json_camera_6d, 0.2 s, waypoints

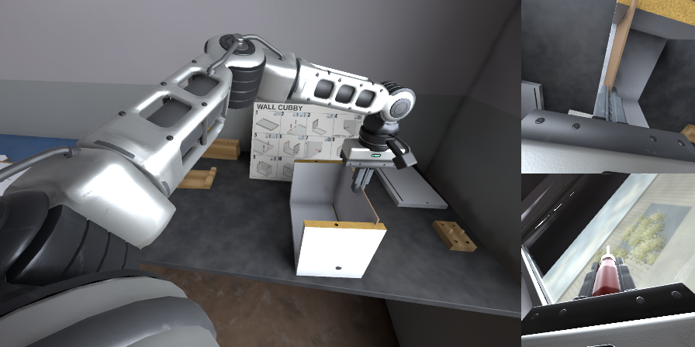R 492 364 -41, 47 -26 -84, 10 96 -24, 27. L 239 32 512, 0 79 61, -100 -3 4, 2. Base. Head 46 35. Camera 1311, 0 -82 -58
{"right": {"position": [0.492, 0.364, -0.041], "rotation": [-0.875, -0.028, -0.483, 0.104, 0.965, -0.243], "gripper": 0.027}, "left": {"position": [0.239, 0.032, 0.512], "rotation": [-0.048, 0.609, -0.792, -0.999, -0.027, 0.039], "gripper": 0.002}, "base": [0.000, 0.000, 0.000], "head": [0.795, 0.616]}

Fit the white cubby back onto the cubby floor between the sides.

{"right": {"position": [0.492, 0.364, -0.041], "rotation": [-0.875, -0.027, -0.483, 0.104, 0.965, -0.243], "gripper": 0.017}, "left": {"position": [0.239, 0.038, 0.516], "rotation": [-0.048, 0.609, -0.792, -0.999, -0.026, 0.040], "gripper": 0.000}, "base": [0.000, 0.000, 0.000], "head": [0.794, 0.616]}
